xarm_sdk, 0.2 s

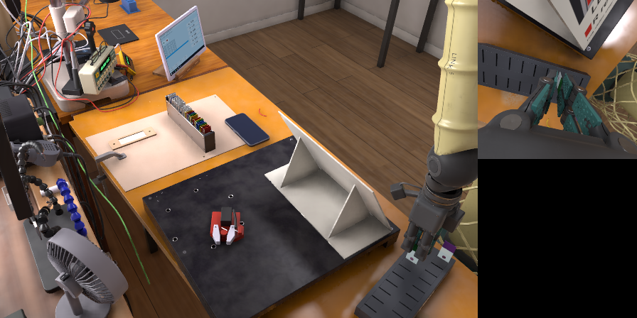R 529 -15 86, 1 0 -100, -99 -11 -1, 12. Base. Camera 1157 195 824, -46 -59 -67, -78 62 -1
arm.set_servo_cartesian([529.2, -15.1, 85.6, -179.7, -0.2, -83.8])
arm.set_gripper_position(91)
base.move(0.0, 0.0, 0.0)

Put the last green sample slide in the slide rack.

arm.set_servo_cartesian([529.2, -15.3, 86.4, -179.7, -0.2, -83.8])
arm.set_gripper_position(8)
base.move(0.1, 0.1, 0.0)
